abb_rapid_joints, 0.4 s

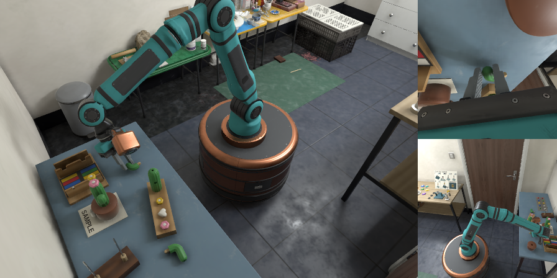R joints 17 18 98 28 75 -117, 772 -107 31, 0 48 -88, -100 0 0, 22. Base. Camera 1120 506 836, -56 -40 -72, -58 81 0
MoveAbsJ [16.7,18.0,98.0,28.4,74.7,-117.2], vmax, fine, tool0;
g_MoveTo 21.8;
Set_base [0.0,0.0,0.0];

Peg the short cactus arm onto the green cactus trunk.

MoveAbsJ [2.9,16.7,92.0,-0.9,68.2,-104.6], vmax, fine, tool0;
g_MoveTo 0.3;
Set_base [-0.1,-0.1,0.0];
